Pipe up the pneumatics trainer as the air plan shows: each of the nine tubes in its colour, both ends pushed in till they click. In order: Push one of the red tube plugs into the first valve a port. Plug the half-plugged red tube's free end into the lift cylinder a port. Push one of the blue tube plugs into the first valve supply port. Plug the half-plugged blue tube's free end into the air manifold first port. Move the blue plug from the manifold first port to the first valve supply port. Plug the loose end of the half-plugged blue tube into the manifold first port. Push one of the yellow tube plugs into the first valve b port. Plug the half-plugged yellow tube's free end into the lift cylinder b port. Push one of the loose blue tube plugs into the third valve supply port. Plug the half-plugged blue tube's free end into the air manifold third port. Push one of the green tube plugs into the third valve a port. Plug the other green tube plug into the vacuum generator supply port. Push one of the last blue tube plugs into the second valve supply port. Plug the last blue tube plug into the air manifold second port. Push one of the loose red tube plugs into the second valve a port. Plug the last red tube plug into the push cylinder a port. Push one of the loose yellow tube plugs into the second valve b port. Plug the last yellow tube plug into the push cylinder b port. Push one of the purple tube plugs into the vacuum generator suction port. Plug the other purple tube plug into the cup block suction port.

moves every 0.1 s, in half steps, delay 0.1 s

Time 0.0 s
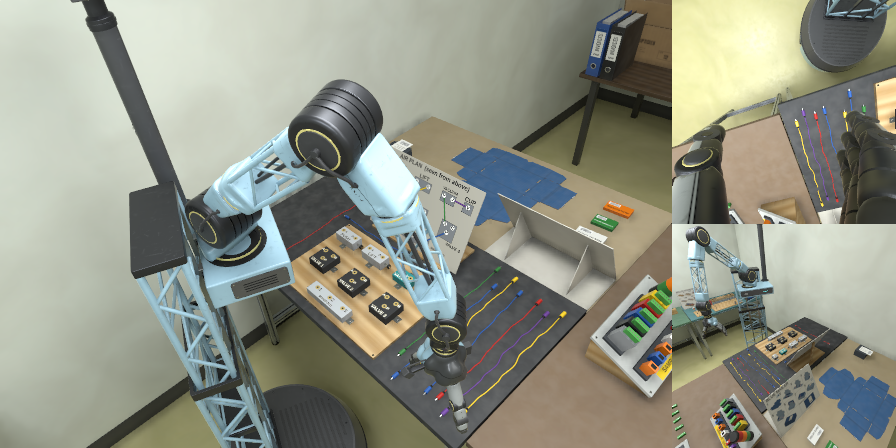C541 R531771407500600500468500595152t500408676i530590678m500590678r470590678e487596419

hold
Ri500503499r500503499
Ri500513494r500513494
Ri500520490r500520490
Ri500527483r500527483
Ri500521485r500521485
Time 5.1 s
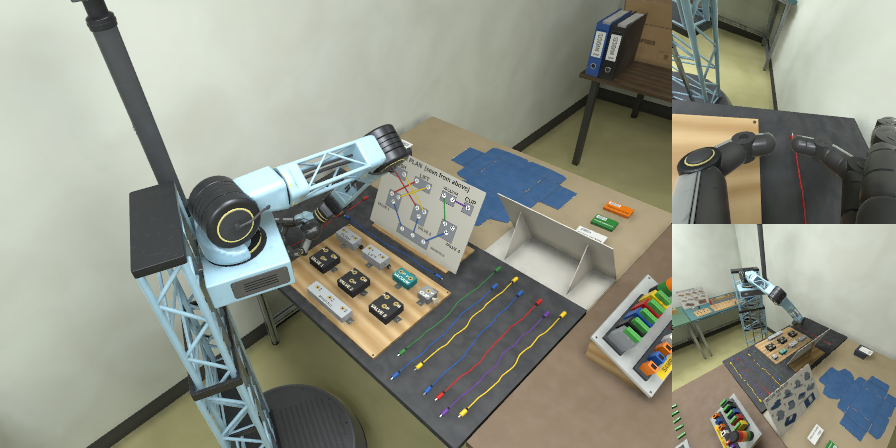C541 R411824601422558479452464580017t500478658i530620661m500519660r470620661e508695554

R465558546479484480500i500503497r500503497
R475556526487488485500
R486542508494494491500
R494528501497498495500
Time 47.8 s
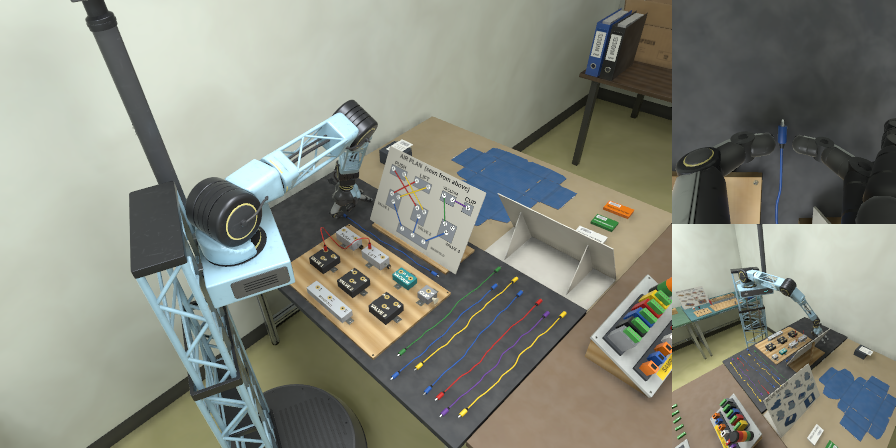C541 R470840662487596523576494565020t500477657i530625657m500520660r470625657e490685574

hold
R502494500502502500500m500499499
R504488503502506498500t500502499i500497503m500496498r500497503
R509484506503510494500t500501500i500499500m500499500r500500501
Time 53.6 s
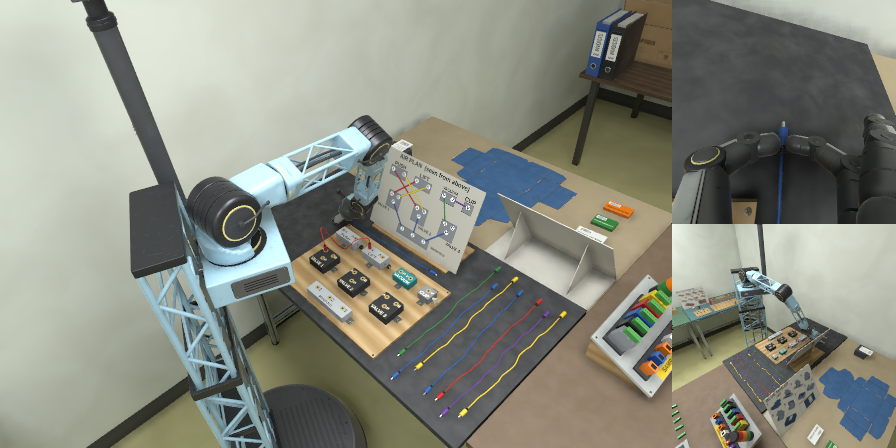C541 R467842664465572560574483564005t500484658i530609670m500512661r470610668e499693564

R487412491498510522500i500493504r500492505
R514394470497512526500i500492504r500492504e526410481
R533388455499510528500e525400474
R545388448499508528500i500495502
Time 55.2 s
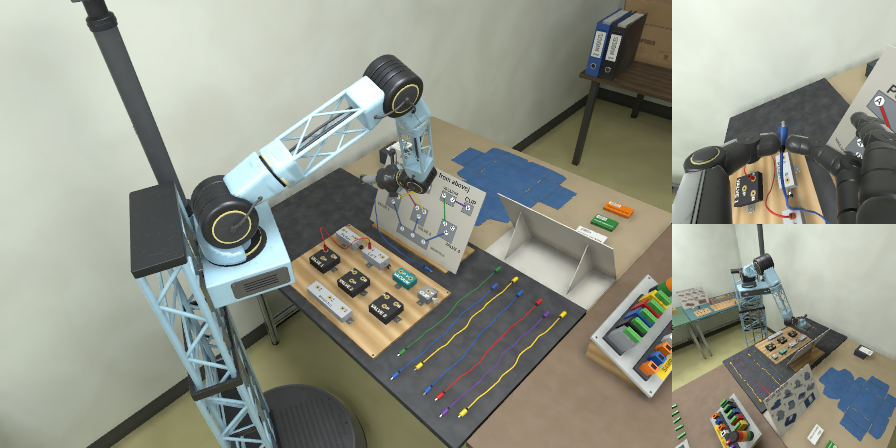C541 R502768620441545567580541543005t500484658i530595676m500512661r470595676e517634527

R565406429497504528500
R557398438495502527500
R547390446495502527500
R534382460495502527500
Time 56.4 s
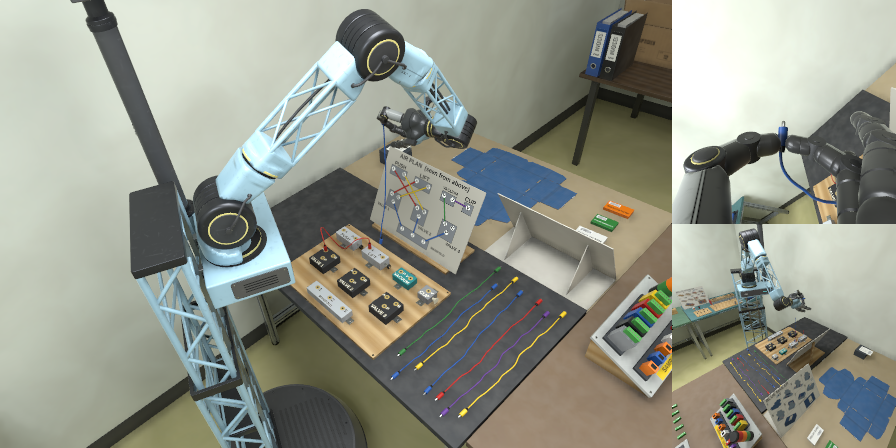C541 R513698605428520567549582529005t500484658i530595676m500512661r470595676e503599509

R416438577487498524500
R411454582487498524500
R408466586486498522500
R406478588486498520500
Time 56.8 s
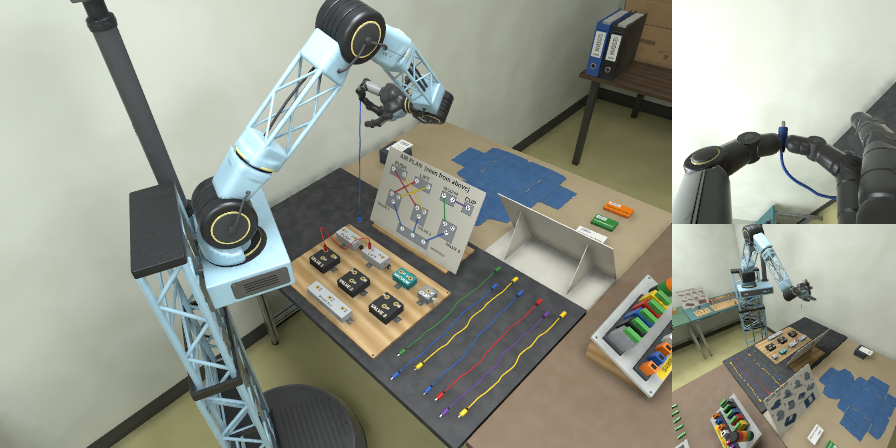C541 R496684620424514564534592521005t500484658i530595676m500512661r470595676e494593516

R405488590484498517500e471498554
R405496590484498517500e471504557
R403502589483498515500
R405510590483500515500
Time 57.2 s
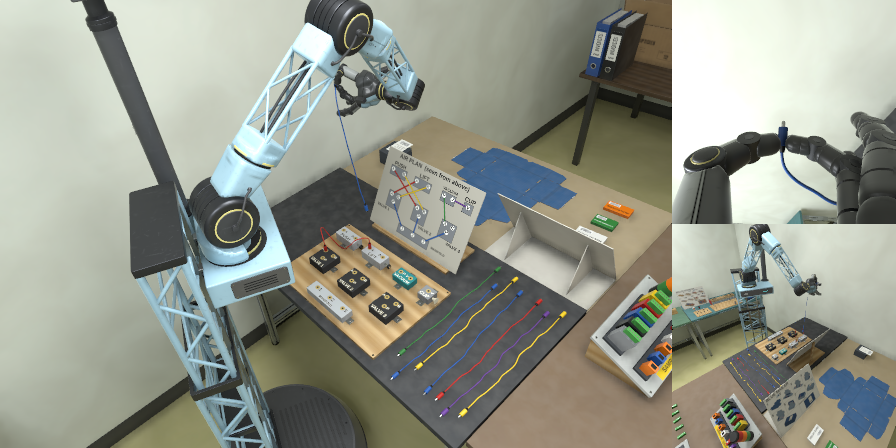C541 R476681639421510561521597510005t500484658i530595676m500512661r470595676e488593527

R406514588481500515500
R408526586479502516500
R410540586475502515500
R415556583473502515500e478540573
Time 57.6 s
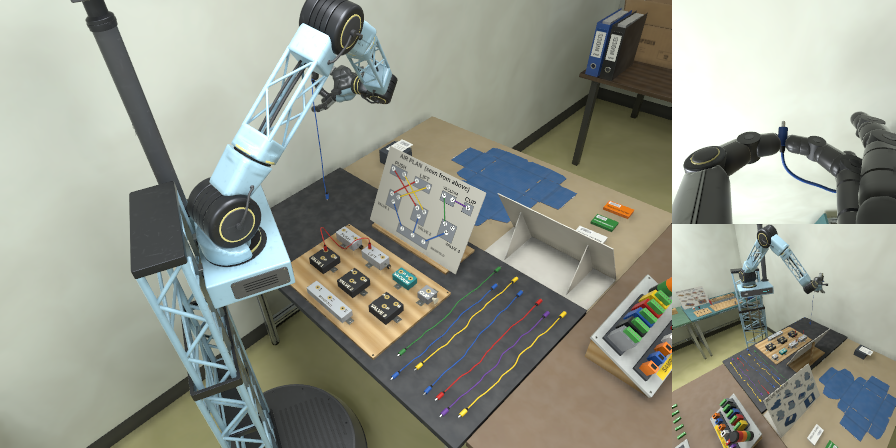C541 R456684657419510558509600497005t500484658i530595676m500512661r470595676e484597539

R422570577473504515500e477548575
R432590564473504513500
R445604551471506513500
R463616536471506513500
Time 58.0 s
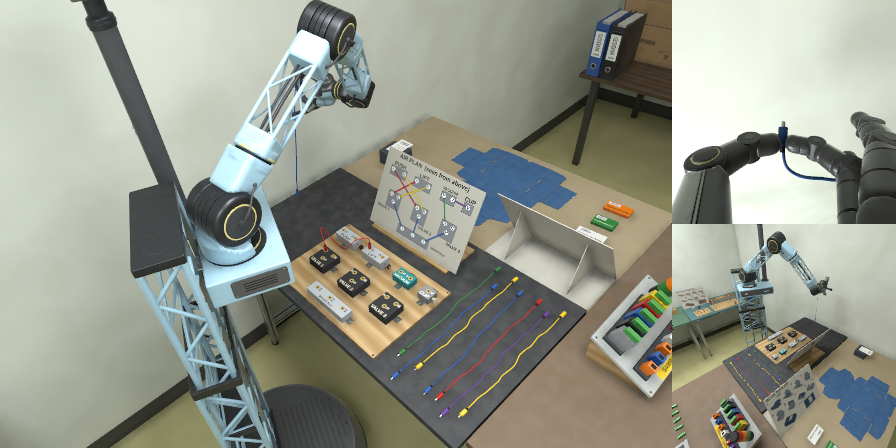C541 R439698673418512557498597477005t500484658i530595676m500512661r470595676e480608554

R474626519471508511500
R484632499469510510500e504568542
R489630482467510510500e504560533
R495624462467512510500e508550522
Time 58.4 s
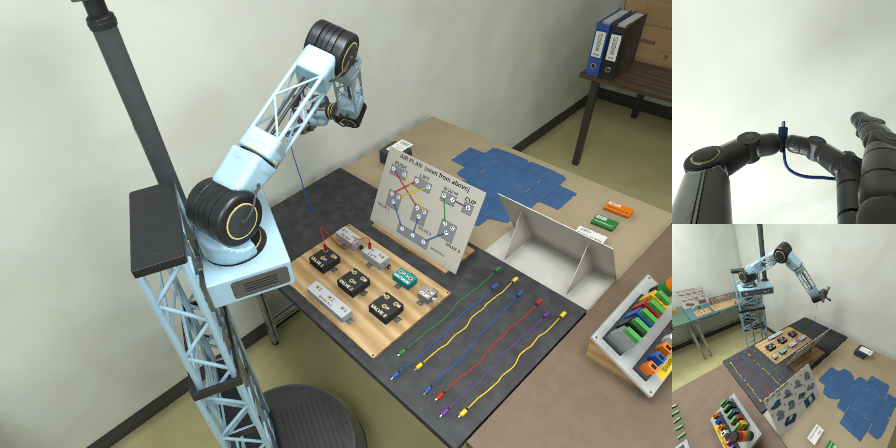C541 R433723678419516557488590458005t500484658i530595676m500512661r470595676e481624565

R500618447467512510500
R505612432466514510500
R509604420466514510500
R513594411466514510500e520518492
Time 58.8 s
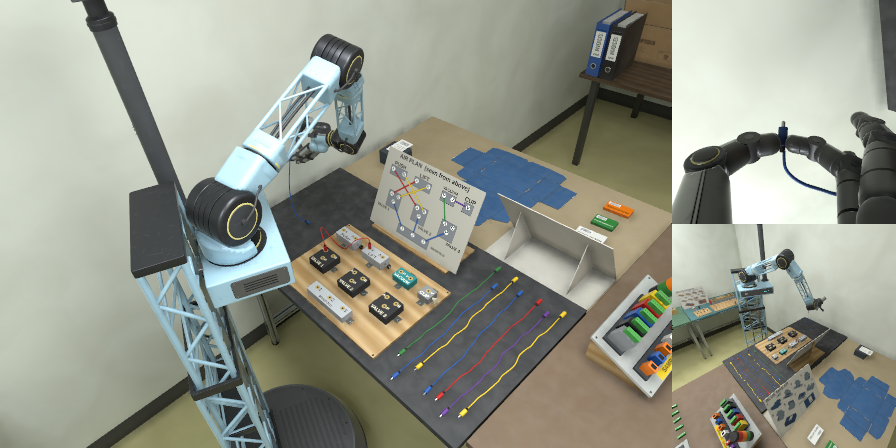C541 R433751667424524560475574438005t500484658i530595676m500512661r470595676e486635567

R514588405466514508500e520514490
R516584399468516508500e523512486
R518578398468518508500
R518576396468518506500
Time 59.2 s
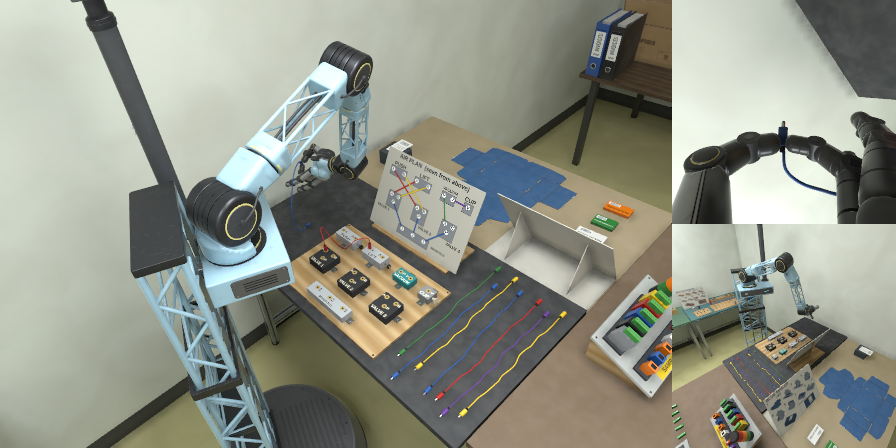C541 R436768649428532561464558427005t500484658i530595676m500512661r470595676e490638565

R518576396468518506500
R518578396468518508500e528526483
R520578396468520508500e525530487
R518576398470522506500e527532485
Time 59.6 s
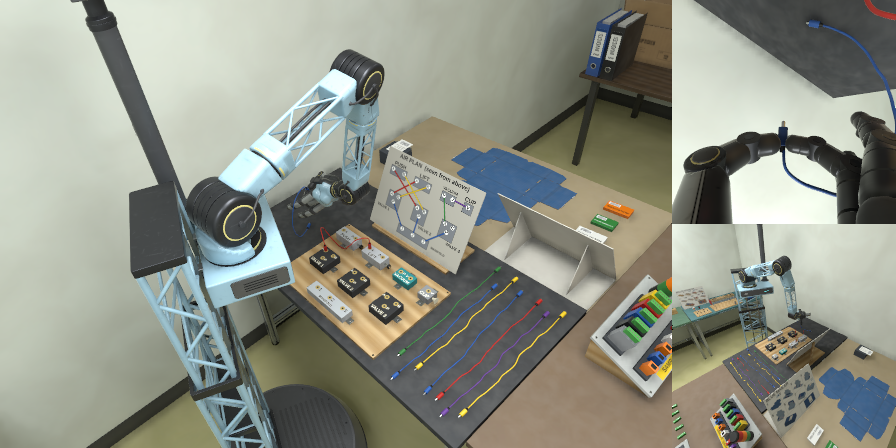C541 R440784628434542563451539422005t500484658i530595676m500512661r470595676e497643561

R516578397470524506500e530538483
R517580399468524506500
R517582401468524506500
R515584411471524504500
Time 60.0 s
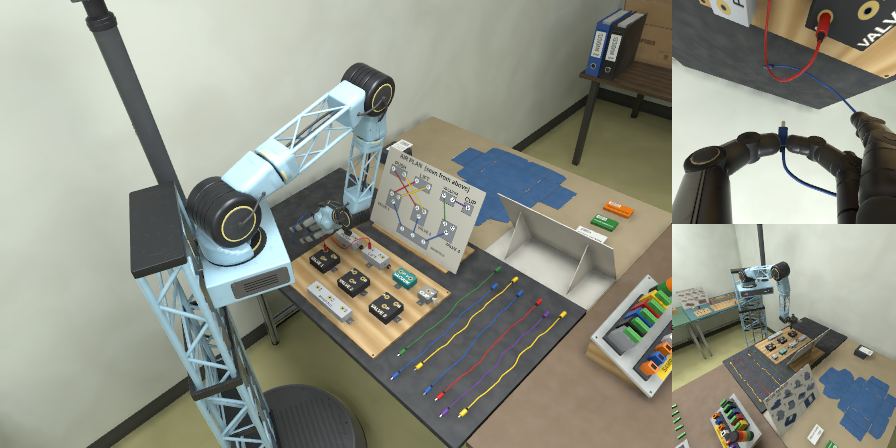C541 R444803604444554563434517427005t500484658i530595676m500512661r470595676e505654556

R513584423475522505500e520562492
R510576447481518504500
R506566469485512501500
R503548484490508500500
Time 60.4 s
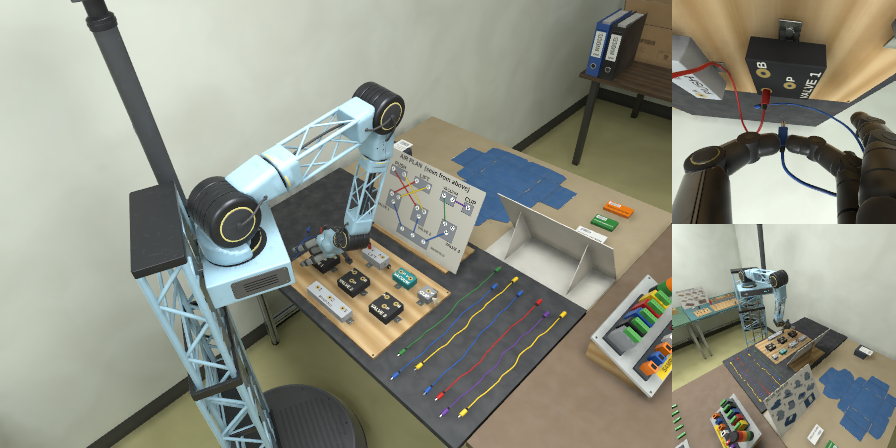C541 R447820590451562561424503436005t500484658i530595676m500512661r470595676e509667554

R501530494494504501500
R500514500
hold
hold
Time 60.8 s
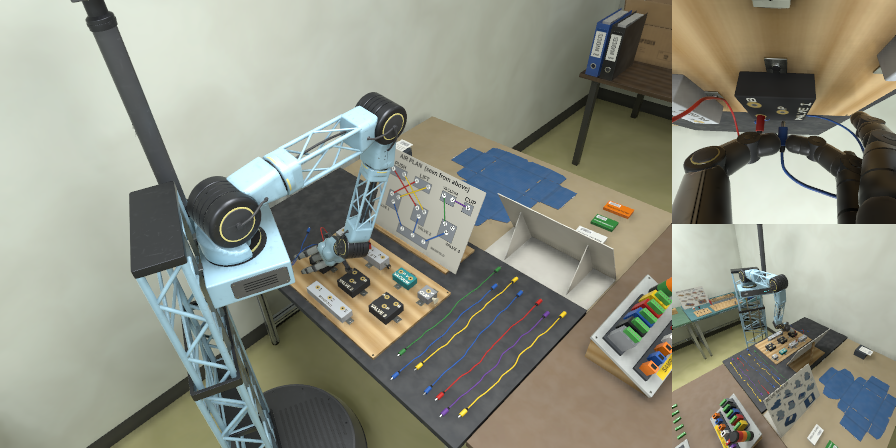C541 R448826589452564560422500437005t500484658i530595676m500512661r470595676e509670554

R500500498
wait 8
R500502500
R502504500
R504506501502500500500
